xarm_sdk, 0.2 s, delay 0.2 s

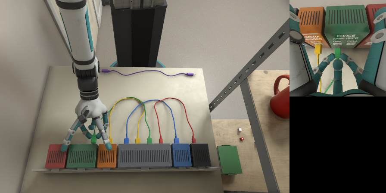R 575 -286 63, 69 -10 -72, -68 -45 -58, 91, tips 0 -125 123, 112 -36 129, 11 10 145, 13 -17 93, -13 -6 146. Base. Camera 768 -174 756, -41 13 -90, 19 98 6
arm.set_servo_cartesian([574.7, -286.3, 62.7, -141.0, -22.1, -73.4])
arm.set_gripper_position(488)
arm.move_thumb(0.0, -124.5, 123.0)
arm.move_index(111.6, -36.0, 129.3)
arm.move_middle(10.5, 10.1, 145.0)
arm.move_ring(12.7, -16.8, 93.3)
arm.move_little(-13.0, -6.4, 145.6)
base.move(0.0, 0.0, 0.0)

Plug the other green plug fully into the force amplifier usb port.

arm.set_servo_cartesian([585.2, -288.0, 64.2, -140.9, -22.2, -73.4])
arm.set_gripper_position(407)
arm.move_thumb(0.0, -124.2, 122.4)
arm.move_index(111.6, -35.9, 129.4)
arm.move_middle(0.7, 1.1, 137.7)
arm.move_ring(12.6, -16.7, 93.2)
arm.move_little(0.1, 1.1, 137.1)
base.move(0.1, 0.0, 0.0)
